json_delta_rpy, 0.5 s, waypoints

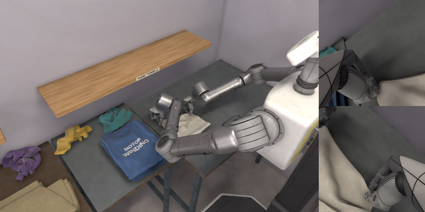R 629 -87 16, -26 -1 -97, 97 4 -26, 0, tips 17 43 132, 18 60 133, 7 49 68, -11 47 60. L 693 115 24, -21 -1 -98, -98 -1 21, 0, tips 17 -42 133, 18 -57 134, 7 -48 68, -11 -46 60. Base. Camera -136 809 1139, 57 -47 -67, -64 -77 0

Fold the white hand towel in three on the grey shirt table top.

{"right": {"position": {"x": 3.3, "y": -0.3, "z": 8.9}, "rotation": {"roll": -0.1, "pitch": 0.1, "yaw": 0.0}, "thumb": {"thumb_x": 1.0, "thumb_y": 18.1, "thumb_z": -6.7}, "index": {"index_x": 2.4, "index_y": -17.7, "index_z": -6.4}, "middle": {"middle_x": 0.0, "middle_y": 0.0, "middle_z": -0.1}, "ring": {"ring_x": 0.0, "ring_y": 0.1, "ring_z": 0.0}}, "left": {"position": {"x": 0.3, "y": 0.8, "z": -0.6}, "rotation": {"roll": 0.1, "pitch": 0.8, "yaw": 0.2}, "thumb": {"thumb_x": 1.0, "thumb_y": -10.9, "thumb_z": -3.9}, "index": {"index_x": 1.4, "index_y": 10.0, "index_z": -4.2}, "middle": {"middle_x": -0.1, "middle_y": 0.8, "middle_z": 0.8}, "ring": {"ring_x": 0.0, "ring_y": 0.5, "ring_z": 0.0}}, "base": {"forward": 0.2, "left": -0.3, "turn_left": 0.0}}
